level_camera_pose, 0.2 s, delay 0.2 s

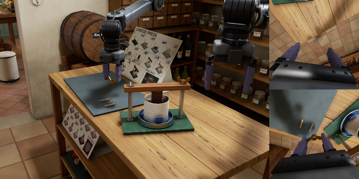R -89 425 1093, 0 100 0, 89 0 -46, 49. L 259 289 693, 0 100 0, 99 0 -14, 94. Base. Camera 1399, 1 40 92, 100 -1 0
R478606523500600500589500454049 L565572423500600500599500486094 B500500500

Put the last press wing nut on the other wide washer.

R487594507500600500598500482039
